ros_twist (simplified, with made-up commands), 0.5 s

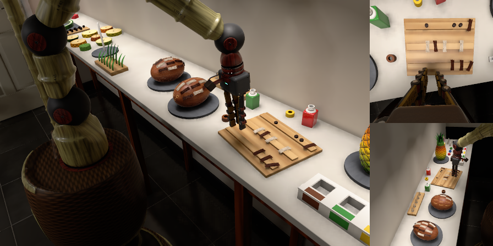R 504 -227 948, 9 -2 -100, 4 -100 2, 22. Base. Camera 48 -921 1510, 30 77 -55, 90 -43 -11

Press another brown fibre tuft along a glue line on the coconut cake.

twist: {linear: {x: 0.035, y: -0.145, z: -0.067}, angular: {x: -0.02, y: 0.14, z: -0.05}}
gripper: {position: 0.022}
cmd_vel: {linear: {x: 0.000, y: 0.000}, angular: {z: 0.000}}
